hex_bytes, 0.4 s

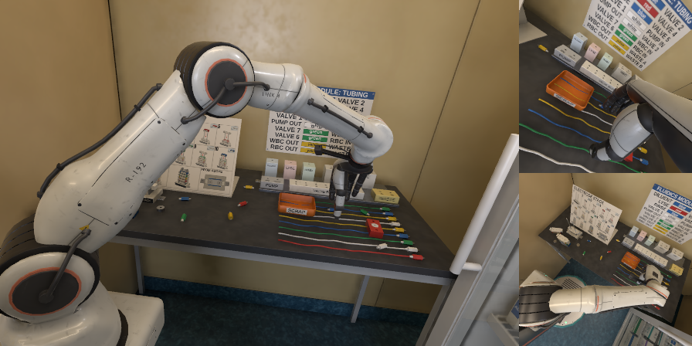R 280 412 772, 0 100 0, 18 0 98, 91, tips 21 11 177, 30 123 178, 5 123 178, -18 123 173, -39 126 155. Base. Camera 500, 3 39 92, 100 -9 0

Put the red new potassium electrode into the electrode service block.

8137FF7F6800800800559800800800800800800800800800800800800800800800802620800
